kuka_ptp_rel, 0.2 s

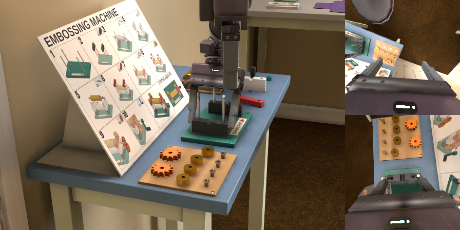R joints 93 0 -119 86 -33 -2 -76, 456 170 44, 14 45 -88, 96 -29 0, 79. L joints -19 125 13 105 -71 29 120, 433 421 242, 0 0 -100, 0 100 0, 110. Torso joints 728. Base. Camera 470 1179 484, 6 -92 -39, -100 -6 -2

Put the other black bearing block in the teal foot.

R: PTP_REL {A1 -0.63, A2 -0.41, A3 -0.34, A4 -0.68, A5 0.37, A6 -0.16, A7 -0.27}
R: GRIP(74.0)
